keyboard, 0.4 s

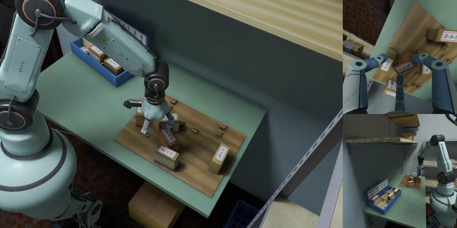R 6 872 645, 0 100 0, 50 0 87, 62, tips 0 -39 147, 33 20 147, -34 20 147. Base. Camera 1047, 6 78 63, 100 -8 0

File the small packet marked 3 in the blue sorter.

> d29 s63 i1 q1 x1
